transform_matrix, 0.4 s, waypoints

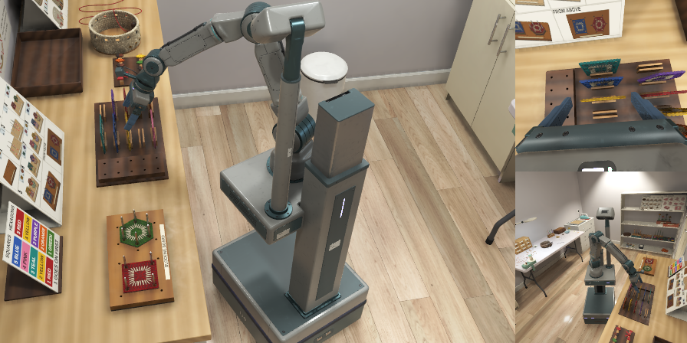R 420 415 132, 19 45 -87, 92 -40 -1, 110. Base. Camera -1066 977 1458, 56 -42 -71, -56 -82 4
matrix: 0.353 0.917 0.188 0.420 0.799 -0.400 0.448 0.415 0.486 -0.008 -0.874 0.132; gripper: 0.110
base: 0.000 0.000 0.000

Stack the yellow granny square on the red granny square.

matrix: 0.346 0.918 0.195 0.423 0.797 -0.397 0.454 0.414 0.495 -0.002 -0.869 0.088
